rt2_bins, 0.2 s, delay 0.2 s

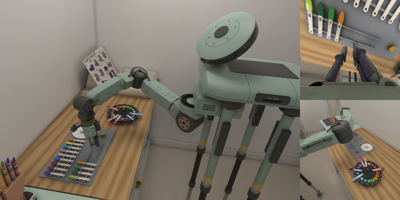R 679 129 93, -13 -4 -99, 31 -95 0, 17. Base. Camera 358 928 853, 7 -86 -50, -99 -12 7

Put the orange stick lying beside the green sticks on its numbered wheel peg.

0 129 135 111 128 128 117 220 128 128 128
